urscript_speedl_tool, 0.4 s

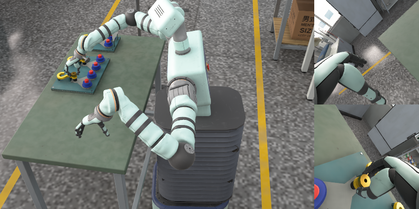R -480 1157 1573, 2 100 1, -99 2 -11, 28, tips 10 19 104, 18 61 105, 4 59 105. L -251 934 901, 0 100 0, 100 0 -5, 81, tips 13 10 103, 18 -89 104, 3 -89 105. Base. Camera 2022, -1 66 75, 100 2 0

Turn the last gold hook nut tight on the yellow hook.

speedl(in_tool([-0.003, 0.001, -0.002, -0.01, -0.03, -2.00]), a=5) # right
rq_move(184) # right
set_thumb([0.005, 0.005, 0.000]) # right
set_index([0.000, -0.008, 0.000]) # right
set_middle([0.000, 0.002, 0.000]) # right
speedl(in_tool([0.000, 0.000, 0.000, 0.00, 0.00, 0.00]), a=5) # left
rq_move(0) # left
set_thumb([0.000, 0.000, 0.000]) # left
set_index([0.000, 0.000, 0.000]) # left
set_middle([0.000, 0.000, 0.000]) # left
set_base([0.000, 0.000, 0.000])
